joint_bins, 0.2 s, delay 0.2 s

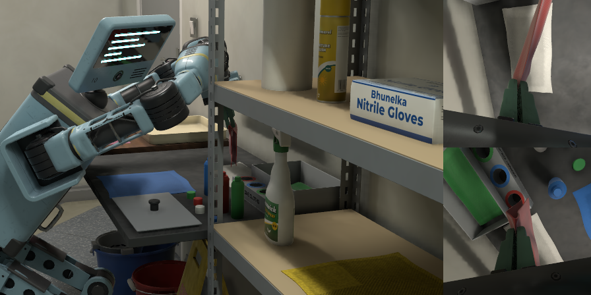R joints 154 14 -80 82 97 -102 159, 565 -29 203, 28 1 -96, -96 -1 -28, 3. L joints 154 33 -81 93 -82 103 152, 566 162 201, 28 1 -96, -96 -1 -28, 3. Torso joints 201. Base. Camera 540 -1979 576, 0 98 -22, 100 0 1

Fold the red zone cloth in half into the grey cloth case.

128 128 128 128 128 128 128 0 128 128 128 128 128 128 128 0 128 128 128 128
